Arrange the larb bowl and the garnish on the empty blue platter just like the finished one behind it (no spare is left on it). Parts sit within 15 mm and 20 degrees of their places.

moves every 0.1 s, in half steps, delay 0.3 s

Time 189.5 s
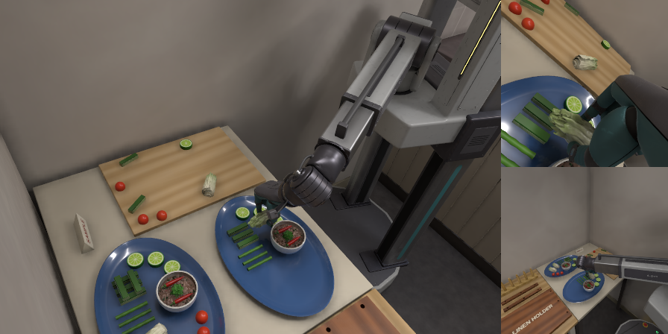C544 R527697404501600498441502581009t515526622i515569623m507532570r492529564l483531556e559641406

R538508407499478497500
R536528415499480497500
R532550426498482499500
R519564451498484499500
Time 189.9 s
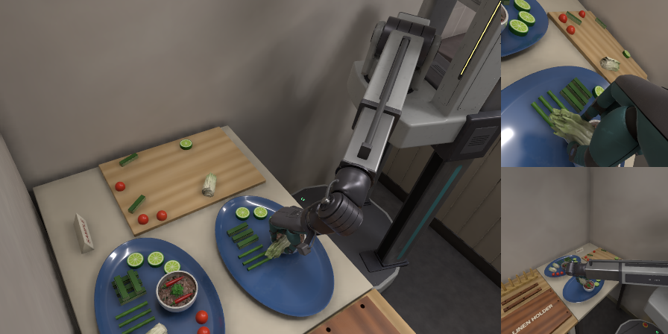C544 R536697383502600499427502569009t515526622i515569623m507532570r492529564l483531556e568642390

R507564479498488499500
R501540494
hold
hold
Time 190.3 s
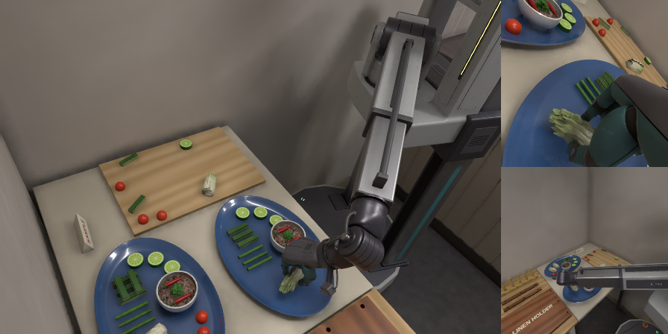C544 R543709367503600499418503557009t515526622i515569623m507532570r492529564l483531556e575653378

hold
hold
R498504504t501508498i501494499
R498508504t500503500i500498500
R497506503t500499500i500501500r500500501
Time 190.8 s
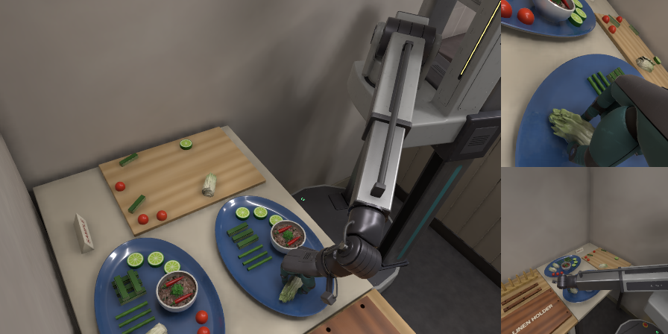C544 R544712366503600498417503556009t515526622i515569623m507532570r492529564l483531556e576654378

R497504503r500500501
Ri500501500r500500499
Rt500500499i500501500r500500499
R499496502t500497500i500503500
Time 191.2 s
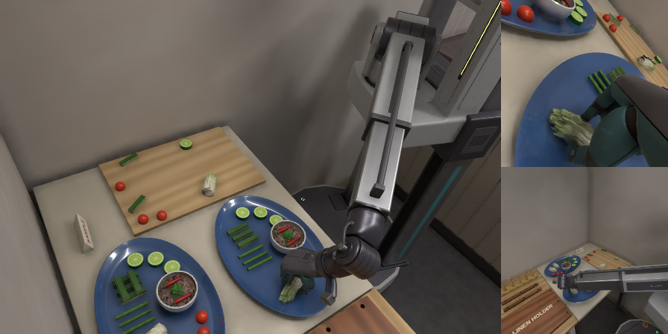C544 R543713367503600498417503556011t515524623i515570623m507532570r492529564l483531556e576655378

R497488501t500494500i500507500m500500504r500500503l500499503
R497460503500498500500t500492500i500508500m500501507r499501507l499500505
R492432509498496499500i500507500m500500509r499501505l499501510
R477424534497494501500m500502509r499500503l500501506
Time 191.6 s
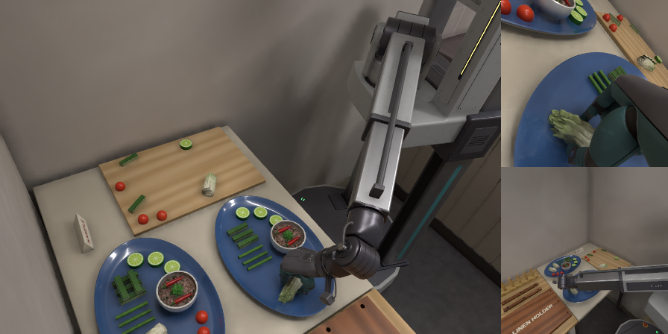C544 R543713367503600498417503556015t515522622i515572623m507532570r493529565l483531557e576655378

R459436561497490501500i500501500r500501503l500501504
R445462578497488501500m499503505r500501503l500501502
R439482587497486503500m499501503r500501503l500501502
R438496589497486503500m500501503r500501503l500501502
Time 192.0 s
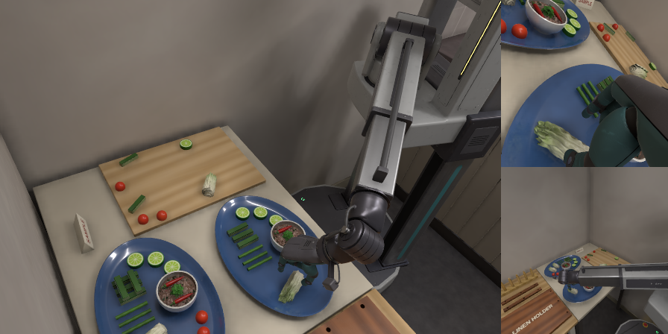C544 R540700372503600497415504553026t515516622i515580623m507533581r492529572l482531564e573642387

R437500591497486503500m500501503r500501503l500501502
R437500591497484503500l500500504
R437500591497484503500
R437500591497484503500
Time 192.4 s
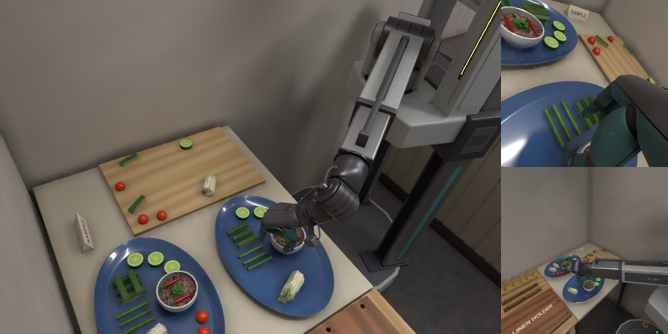C544 R529696388502600495411504545027t515515622i515580623m506535585r492531575l482532567e566640403

R437500591495484502500
R437500591495484502500
R436500592497484503500
R437500591497484503500
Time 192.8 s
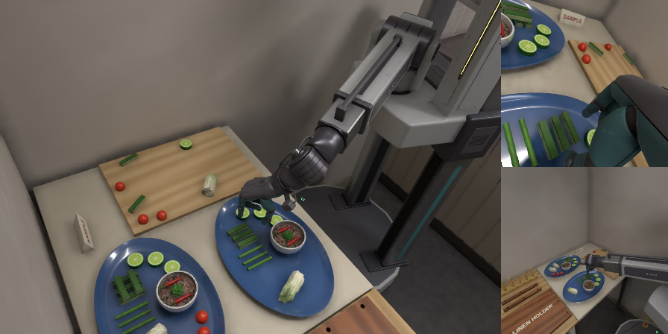C544 R516696407502600492406504534028t515515622i515580623m506536587r492531578l482532570e558640425

R435500590495486502500
R435504590495488502500
R438510589497488501500
R448528576499490502500
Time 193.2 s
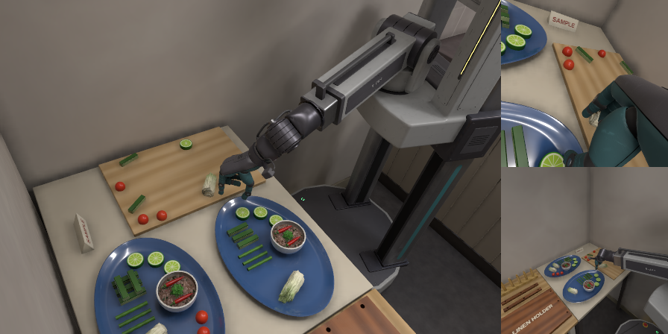C544 R503696426502599489402504521028t515515622i515580623m506536587r492531578l482532570e548640446

R461540555499492502500
R478528530
R493510512
hold
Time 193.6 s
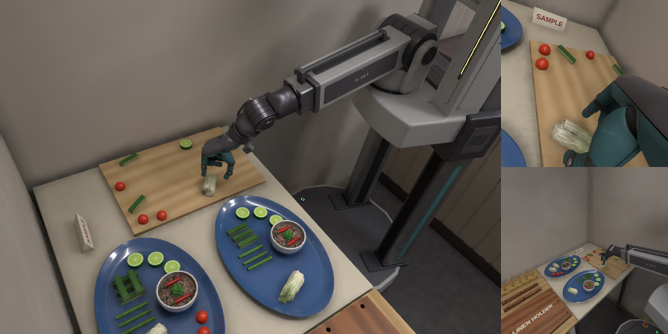C544 R489700446502599486401504511028t515515622i515580623m506536587r492531578l482532570e537644466

hold
hold
hold
R498520499
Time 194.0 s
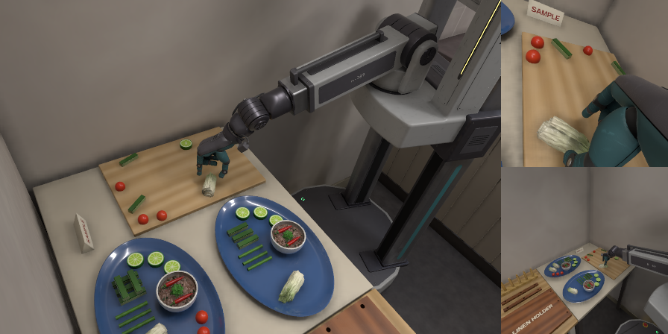C544 R488703448502599486401503510028t515515622i515580623m506536587r492531578l482532570e536646467

R498538499
R500542500
R500534500
R499520502
hold
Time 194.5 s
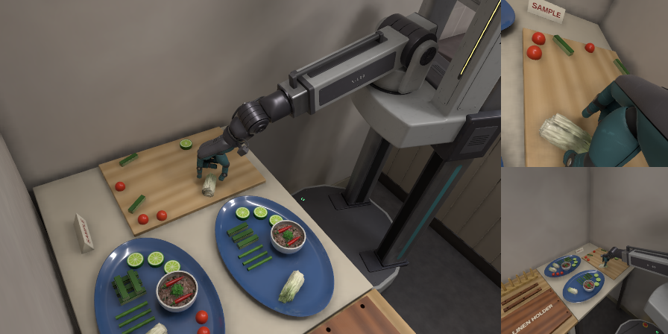C544 R488708448502599486401503510028t515515622i515580623m506536587r492531578l482532570e536651467

R497500501
hold
Rt501501500i500503500
R499500502498500499500t501504500i499500500
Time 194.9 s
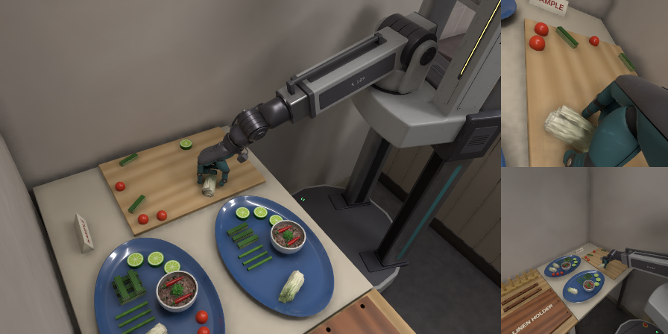C544 R488711448502599486401503510028t515515622i515580623m506536587r492531578l482532570e536653467

Rt500508500i499496500
Rt500510500i500492500
hold
Rt500505500i500495500
Rt500506500i500494500
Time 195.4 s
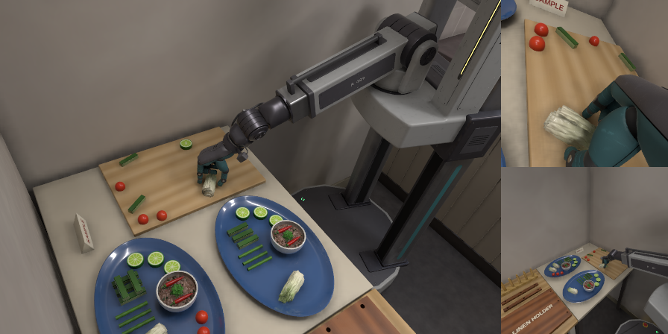C544 R488711448502599485401504510021t515521622i515578623m506536587r492531578l482532570e536653467

Rt500503500i500492500
Rt500501499
Rt501506498i501490499m500499497r500499497l501500498
R498496499500498500500t501511497i501490499m500498496r500499496l502499496
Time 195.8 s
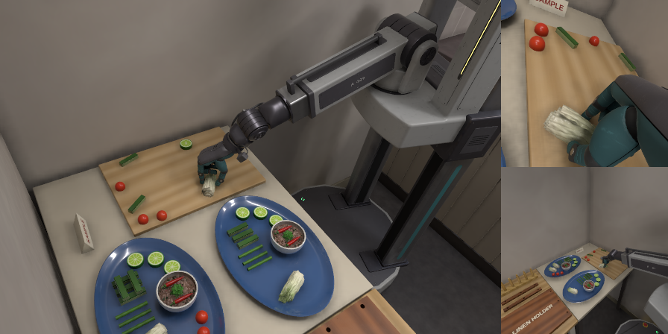C544 R488711448502599485401504510012t515527623i515571623m506536587r492531578l482532570e536653467

R503470493500488500500t501512497i501492499m500498496r500499496
R508446482500476500500t501513497i501491499m500498496r500499496l502499496
R523446456500458500500t501511497m500498496r500499496l501499496
R536462431500442500500m500499496r500499496l501499496
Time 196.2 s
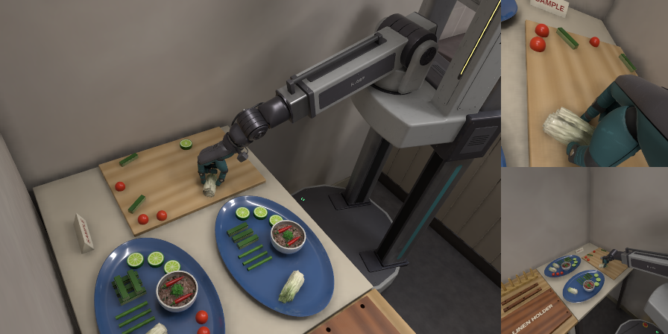C544 R488709447503599486400504507011t515526622i515568623m506534583r492531575l483531567e536651467

R541480424500436500500m501499496r500499496l501499496
R541492424498434499500m501499496r500499496l501500497
R538498427498434499500m500499496r500499496l501500497
R537500429498434499500m500499496r500499496
